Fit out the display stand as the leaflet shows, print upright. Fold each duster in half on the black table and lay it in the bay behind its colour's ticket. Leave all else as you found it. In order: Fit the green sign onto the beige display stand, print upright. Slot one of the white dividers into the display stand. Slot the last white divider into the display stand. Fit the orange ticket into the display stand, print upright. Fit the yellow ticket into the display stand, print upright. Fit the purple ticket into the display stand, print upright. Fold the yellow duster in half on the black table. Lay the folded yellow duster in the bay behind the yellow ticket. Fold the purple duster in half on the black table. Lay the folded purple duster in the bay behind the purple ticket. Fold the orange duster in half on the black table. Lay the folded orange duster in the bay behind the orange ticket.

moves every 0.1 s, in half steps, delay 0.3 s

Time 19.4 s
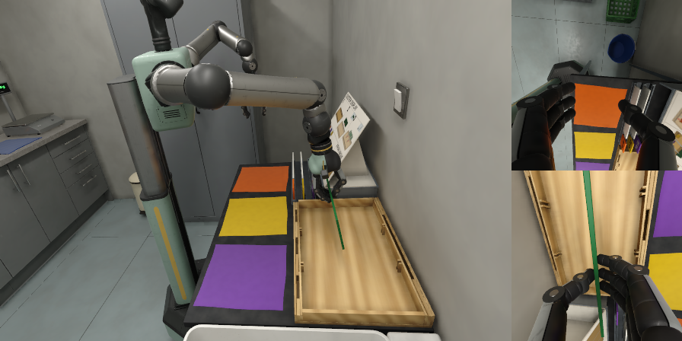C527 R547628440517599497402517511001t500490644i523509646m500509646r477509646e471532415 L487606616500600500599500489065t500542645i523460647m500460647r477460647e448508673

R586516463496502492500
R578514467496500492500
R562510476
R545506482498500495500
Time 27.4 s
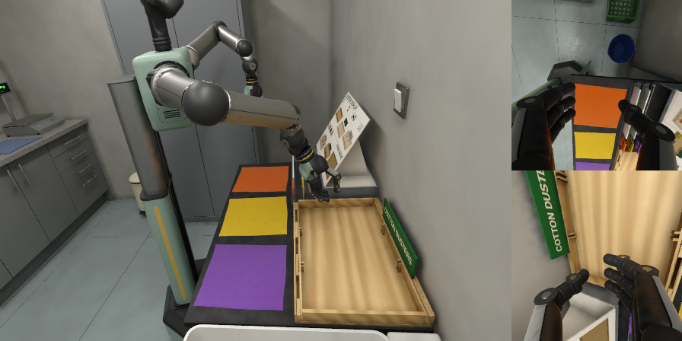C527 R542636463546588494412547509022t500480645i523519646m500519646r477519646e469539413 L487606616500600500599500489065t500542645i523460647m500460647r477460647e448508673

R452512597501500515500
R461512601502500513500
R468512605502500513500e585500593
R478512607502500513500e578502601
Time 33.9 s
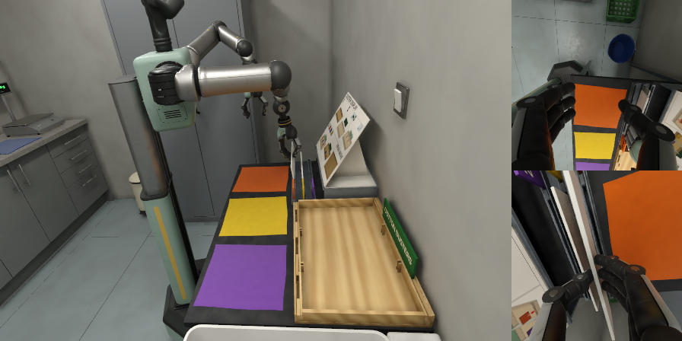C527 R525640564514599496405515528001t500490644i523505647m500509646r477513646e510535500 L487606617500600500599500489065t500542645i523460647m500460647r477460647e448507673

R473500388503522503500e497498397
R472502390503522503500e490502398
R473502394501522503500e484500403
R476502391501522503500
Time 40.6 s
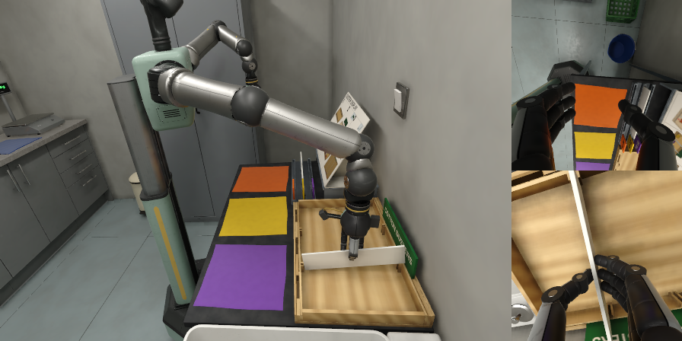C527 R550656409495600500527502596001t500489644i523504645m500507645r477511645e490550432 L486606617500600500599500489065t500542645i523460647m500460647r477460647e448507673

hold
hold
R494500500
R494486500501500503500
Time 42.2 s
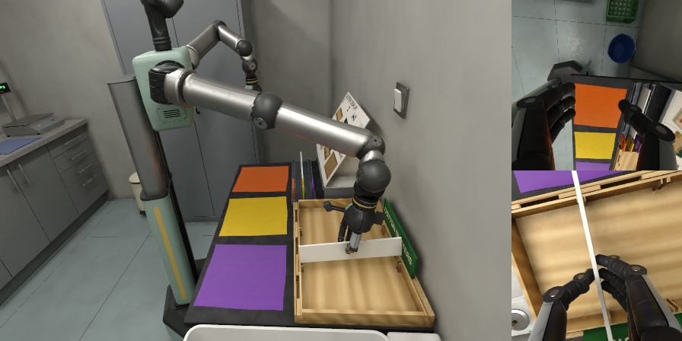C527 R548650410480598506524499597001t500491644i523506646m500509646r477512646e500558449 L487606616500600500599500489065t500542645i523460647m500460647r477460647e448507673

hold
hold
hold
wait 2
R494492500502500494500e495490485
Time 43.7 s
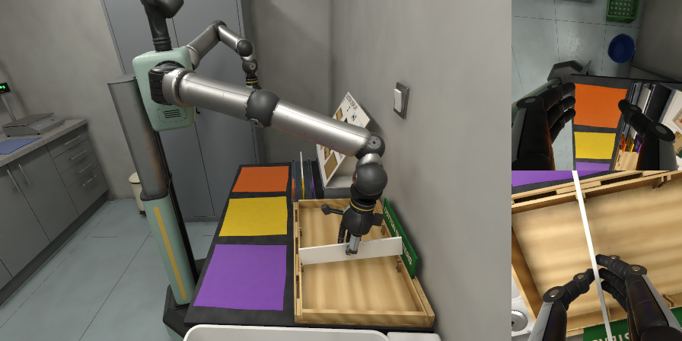C527 R548651409485598509524494597001t500491644i523506647m500509646r477512646e497554443 L487606616500600500599500489065t500542645i523460647m500460647r477460647e448507673

hold
hold
hold
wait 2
R494496504
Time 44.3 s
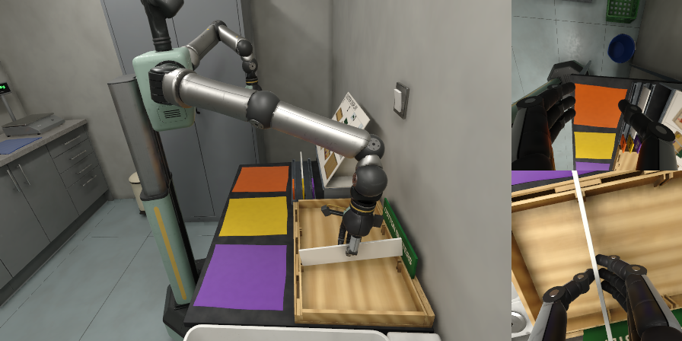C527 R548652409485598509524494597001t500491644i523506647m500509646r477512646e497555443 L487606616500600500599500489065t500542645i523460647m500460647r477460647e448507673

hold
hold
R493504502
R493512502
R493516502
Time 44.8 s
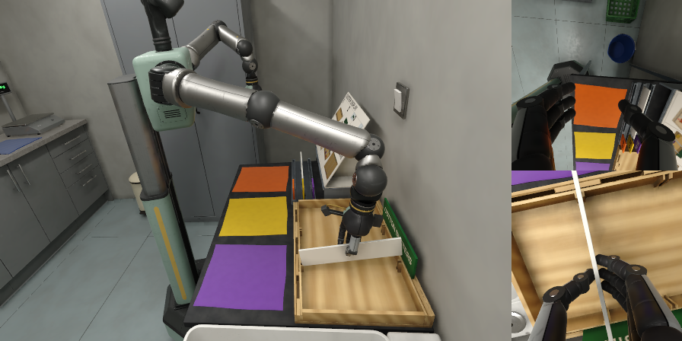C527 R548652409485598509524494597001t500491644i523506647m500509646r477512646e497555443 L487606616500600500599500489065t500542645i523460647m500460647r477460647e448507673

R493516502501500498500
R489516502500500494500
R490506503500500487500
R489496502498500487500
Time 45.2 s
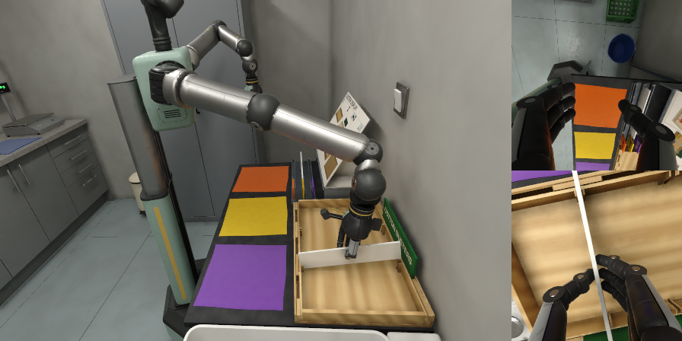C527 R547655409485598509524494597001t500491644i523506647m500509646r477512646e497557443 L487606616500600500599500489065t500542645i523460647m500460647r477460647e448507673

R489492500498500487500
R491492501498500489500
R493494502498500493500
R495498502
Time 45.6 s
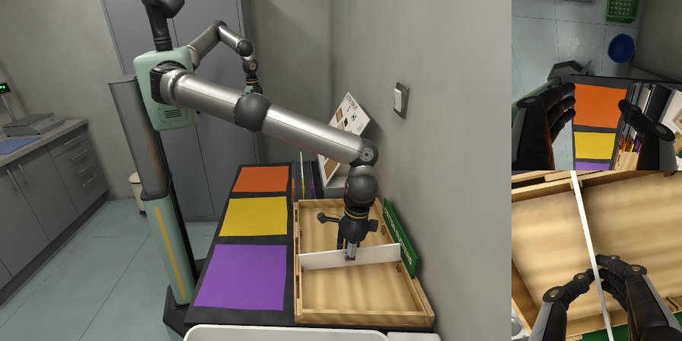C527 R547656409494599509523493597001t500491644i523506646m500509646r477512646e488552430 L487606616500600500599500489065t500542645i523460647m500460647r477460647e448507673

hold
hold
hold
hold
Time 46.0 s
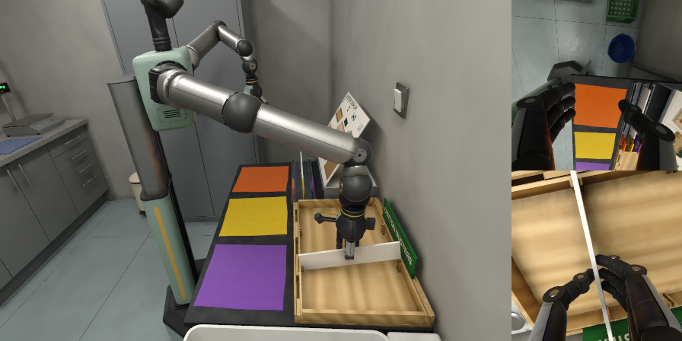C527 R547656409497600508523493597001t500491644i523506646m500509646r477512646e485551427 L487606616500600500599500489065t500542645i523460647m500460647r477460647e448507673

R494502500499500502500
R494506500501500504500
R494508500502500507500
R494508500500500506500
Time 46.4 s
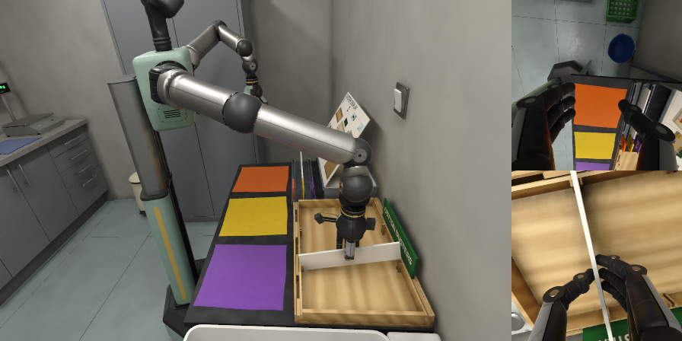C527 R547656409497600508523493597001t500491644i523506646m500509646r477512646e486552427 L487606616500600500599500489065t500542645i523460647m500460647r477460647e448507673

R493506502498500506500t500512494r500492496
hold
R491500501
R491500501500500500500
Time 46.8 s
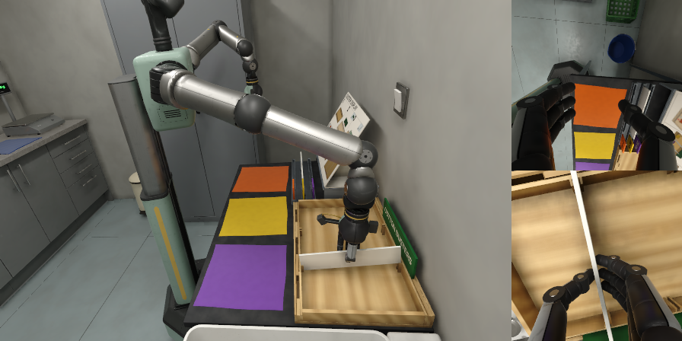C527 R547658409492599509523493597001t500491644i523506646m500509646r477512646e491555435 L487606616500600500599500489065t500542645i523460647m500460647r477460647e448507673

hold
hold
hold
R492504499
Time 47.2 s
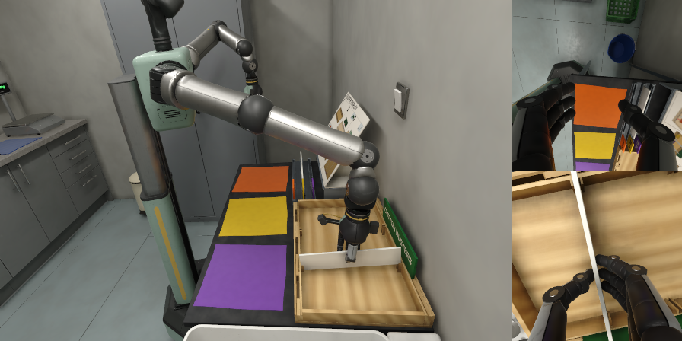C527 R547658409491599509523493597001t500490644i523506646m500509646r477512646e492556436 L487606616500600500599500489065t500542645i523460647m500460647r477460647e448507673

R494508500
R493510502
R493510502
R495512502i500492497
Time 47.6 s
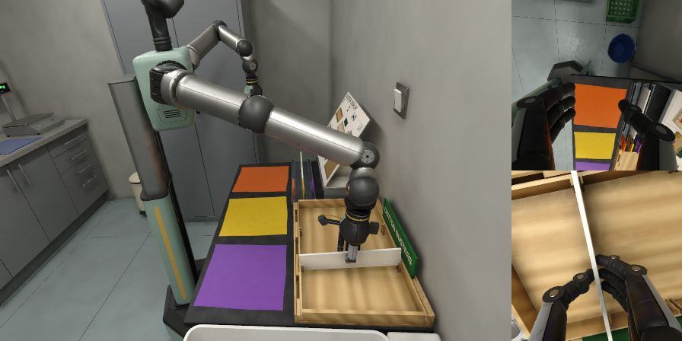C527 R548659409491599509523493597001t500490644i523506646m500509646r477512646e493557438 L487606616500600500599500489065t500542645i523460647m500460647r477460647e448507673

R496510501
R493506502
R493502502
hold
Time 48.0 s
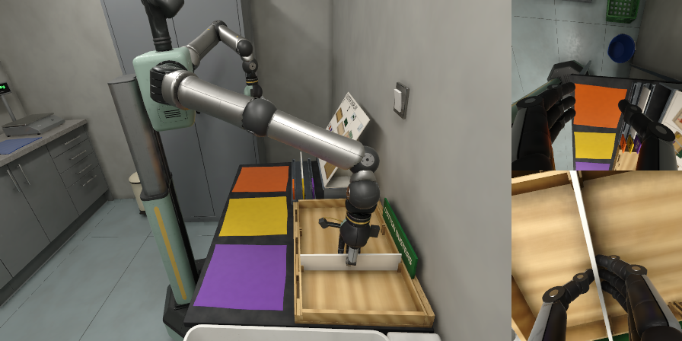C527 R548661409491599509523493597001t500490644i523506646m500509646r477512646e494560441 L487606616500600500599500489065t500542645i523460647m500460647r477460647e448507673

hold
Rt500506497i500496498m500495498r500496498
Rt500499500i500499500m500499500r500500501
Ri500501500m500501500r500501500
Rm500501500
Rt500499500i500501500m500501500r500501500
Ri500501500m500501500r500501500
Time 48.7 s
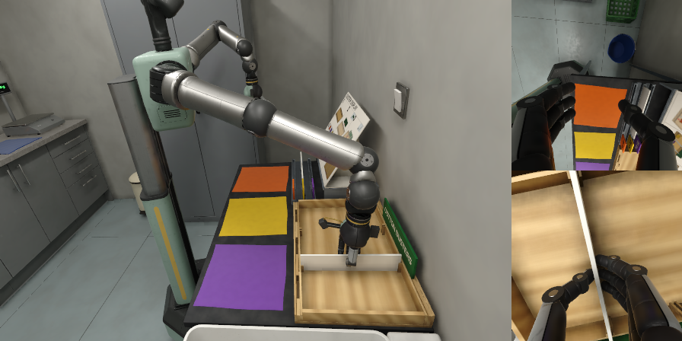C527 R548661409491599509523493597003t500489644i523507646m500509647r477512646e494560441 L487606616500600500599500489065t500542645i523460647m500460647r477460647e448507673

Rt500495500i500505500m500506500r500505500
Rt500491500i500510500m500508500r500508500
Rt500493500
Rr500503500
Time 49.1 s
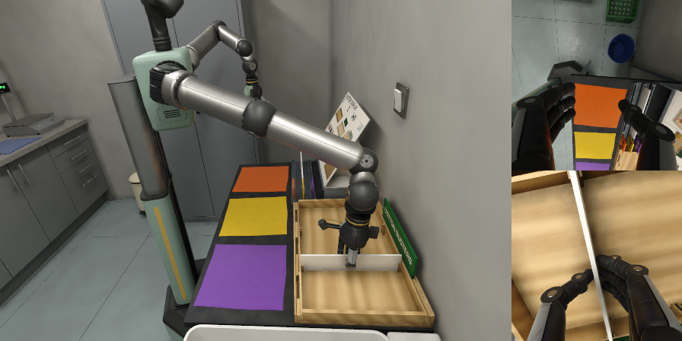C527 R548662409491599509523493597006t500488644i523508646m500511647r477514646e494560440 L487606616500600500599500489065t500542645i523460647m500460647r477460647e448507673

hold
Rr500498500
R495488502
R495470502t500499501
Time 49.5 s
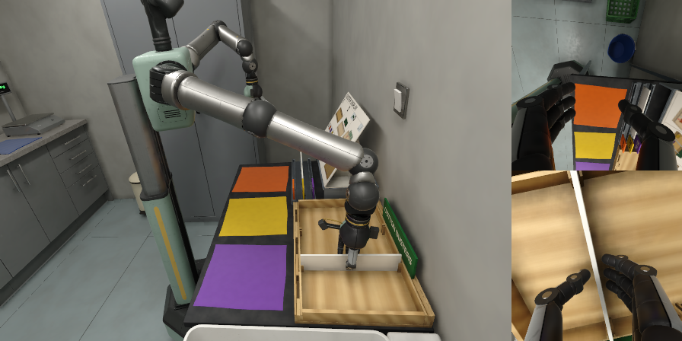C527 R548662409491599509523493597020t500481644i523517647m500518647r477521646e494560440 L487606616500600500599500489065t500542645i523460647m500460647r477460647e448507673

R495452502
R495442502
R489444517500494500500
R484452545501482498500
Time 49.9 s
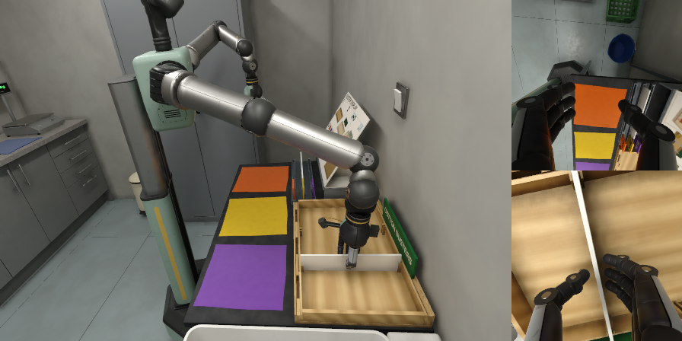C527 R548658409491599509523493597021t500480645i523518647m500519647r477519646e493556437 L487606616500600500599500489065t500542645i523460647m500460647r477460647e448507673

R483462564499472497500
R482474574498466495500
R481486580498464495500
R481490582498464495500
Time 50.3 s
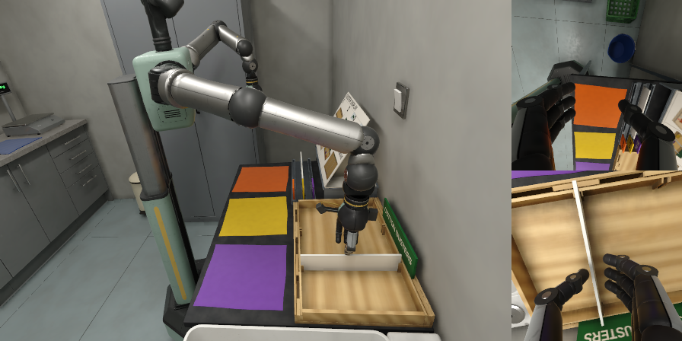C527 R546647415492599508514493599022t500479645i523518647m500519647r477519646e484546425 L487606616500600500599500489065t500542645i523460647m500460647r477460647e448507673

R481490580498464495500
R480490578498464495500
R480490578498462495500
R479490580498462495500
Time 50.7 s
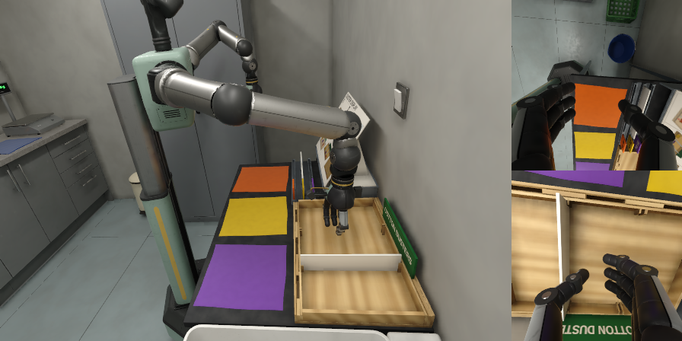C527 R543645431494600503487496599022t500479645i523518647m500519647r477519646e479544420 L487606616500600500599500489065t500542645i523460647m500460647r477460647e448507673

R480490578498464495500
R481490580498464495500
R481490582498464495500
R483492583498464495500
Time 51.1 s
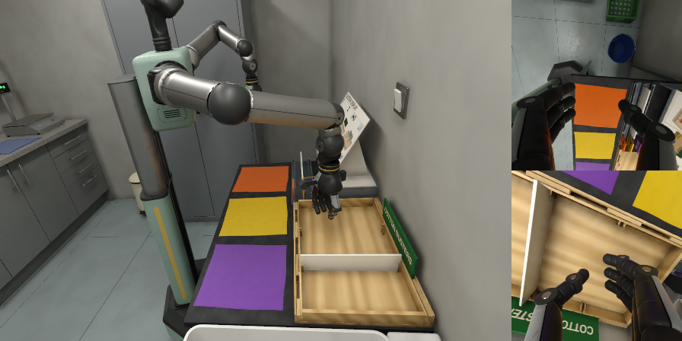C527 R539643448498600500460499592022t500479645i523518647m500519647r477519646e479543420 L487606616500600500599500489065t500542645i523460647m500460647r477460647e448507673

R481494587498464495500
R482496591497464497500
R484498596497464497500
R486500603498464495500e547498551
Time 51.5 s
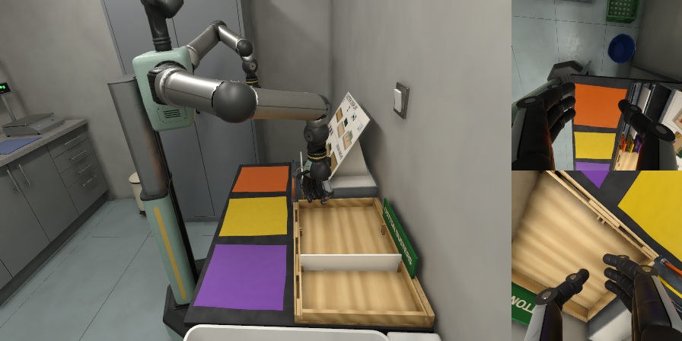C527 R536641466502600498437503577022t500479645i523518647m500519647r477519646e483543424 L487606616500600500599500489065t500542645i523460647m500460647r477460647e448507673

R485502605498464495500
R488502604498468495500
R489506607499470496500
R490508605499472496500e548498579
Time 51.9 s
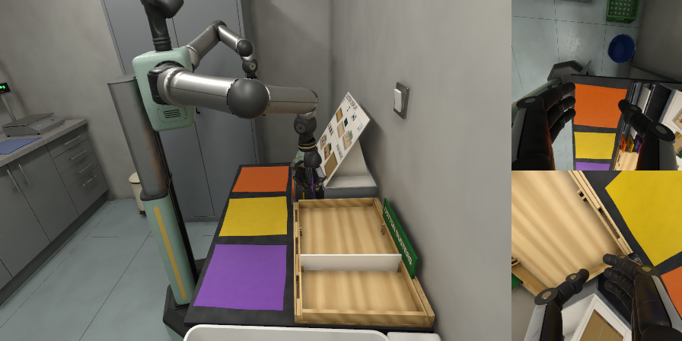C527 R533641487506600497418507557022t500479645i523518647m500519647r477519646e493543434 L487606616500600500599500489065t500542645i523460647m500460647r477460647e448507673

R491510607498472495500e547496587
R493508606497472497500e541504592
R492510604499474497500e534510593
R492510597499476496500
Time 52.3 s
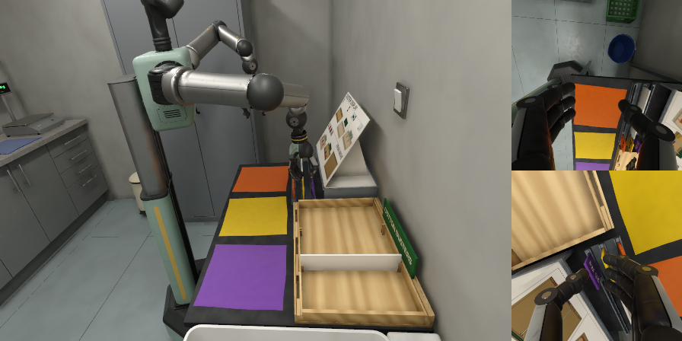C527 R531643511510599497408510537022t500479645i523518647m500519647r477519646e503544451 L487606616500600500599500489065t500542645i523460647m500460647r477460647e448507673

R493508583499478496500
R494504564499482497500
R495502538501488498500
R496500522501494498500
